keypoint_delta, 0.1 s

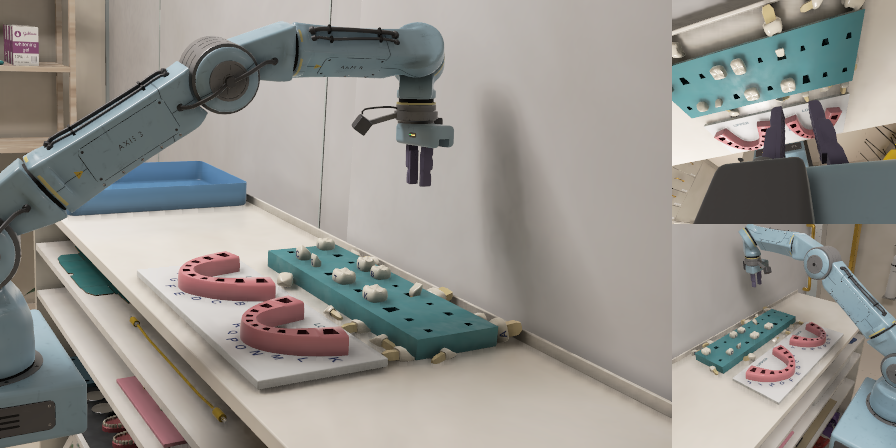R 141 240 1359, 5 100 -5, 48 -7 -87, 25. Base. Camera 471, 1 23 97, 100 -6 0

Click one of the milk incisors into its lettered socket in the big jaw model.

R507536507503501500502500500 B500500500
